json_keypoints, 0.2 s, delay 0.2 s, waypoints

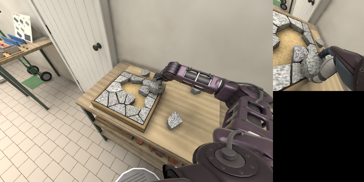R 506 -326 137, -1 -1 -100, 98 -18 -1, 59, tips 12 3 105, 20 75 106, 6 75 106, -9 35 47, -18 35 43. Base. Head -22 48. Camera 125 -34 595, 62 -25 -74, -38 -93 0
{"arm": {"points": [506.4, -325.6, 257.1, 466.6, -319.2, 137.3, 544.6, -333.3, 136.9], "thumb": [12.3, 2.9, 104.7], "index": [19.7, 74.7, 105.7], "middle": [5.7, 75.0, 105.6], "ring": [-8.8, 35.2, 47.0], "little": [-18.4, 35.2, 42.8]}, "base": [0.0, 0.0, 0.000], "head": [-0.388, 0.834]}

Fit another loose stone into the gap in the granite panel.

{"arm": {"points": [559.9, -245.1, 257.1, 527.6, -249.5, 137.2, 591.6, -241.5, 137.0], "thumb": [13.7, 23.7, 103.8], "index": [18.8, 63.5, 105.6], "middle": [5.5, 64.7, 104.5], "ring": [-8.5, 34.9, 47.2], "little": [-17.8, 34.2, 43.6]}, "base": [0.2, 0.0, 0.000]}
